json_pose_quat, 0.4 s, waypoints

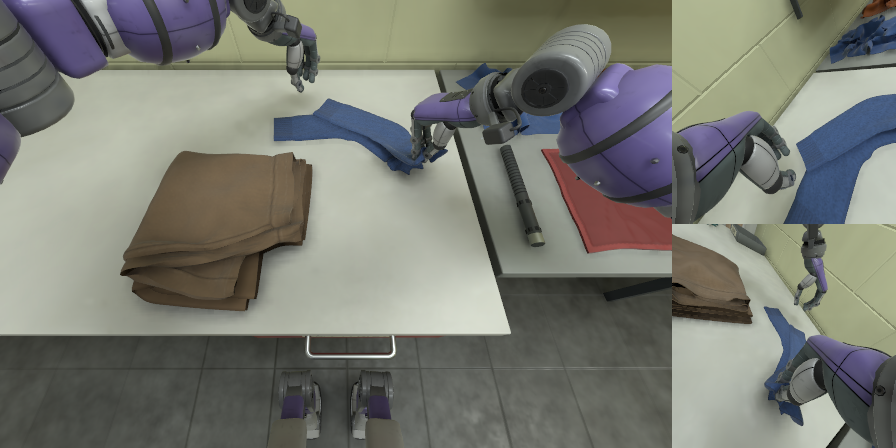R 506 -157 884, 0 0 -100, 73 68 0, 0, tips 13 39 125, 22 50 126, 2 50 125, -13 46 122. L 695 70 899, 0 0 -100, -88 47 0, 24, tips 16 -31 123, 21 -68 125, 4 -71 125, -12 -72 122. Base. Head 0 62. Camera 164 0 1250, 47 0 -88, 0 -100 0
{"right": {"position": [0.506, -0.157, 0.884], "rotation": [0.001, -0.398, -0.918, 0.000], "gripper": 0.000, "thumb": [0.013, 0.039, 0.125], "index": [0.022, 0.050, 0.126], "middle": [0.002, 0.050, 0.125], "ring": [-0.013, 0.046, 0.122]}, "left": {"position": [0.695, 0.070, 0.899], "rotation": [0.002, 0.514, -0.858, 0.000], "gripper": 0.024, "thumb": [0.016, -0.031, 0.123], "index": [0.021, -0.068, 0.125], "middle": [0.004, -0.071, 0.125], "ring": [-0.012, -0.072, 0.122]}, "base": [0.000, 0.000, 0.000], "head": [0.002, 1.083]}

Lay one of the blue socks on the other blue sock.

{"right": {"position": [0.506, -0.157, 0.883], "rotation": [0.001, -0.398, -0.917, -0.001], "thumb": [0.021, 0.083, 0.101], "index": [0.018, 0.025, 0.112], "middle": [0.005, 0.039, 0.119]}, "left": {"position": [0.727, 0.022, 0.848], "rotation": [-0.004, 0.499, -0.866, 0.000], "gripper": 0.034, "thumb": [0.015, -0.022, 0.124], "index": [0.021, -0.071, 0.125], "middle": [0.004, -0.072, 0.125]}}
